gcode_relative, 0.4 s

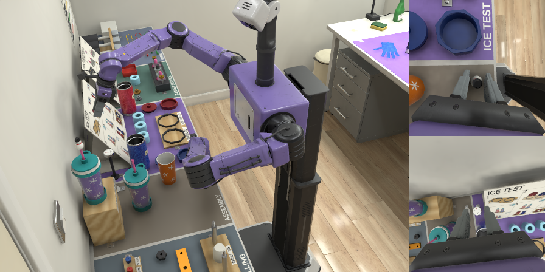R 647 -246 1146, 43 0 -90, 0 -100 0, 34. L 277 -148 820, -9 -42 -90, -98 20 0, 34. Base. Camera 547 1139 2019, -18 -77 -62, -96 27 -6

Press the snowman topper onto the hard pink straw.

T2 G91 G1 X0.7 Y0.8 Z18.8 A0.0 B0.0 C1.7 S0.3
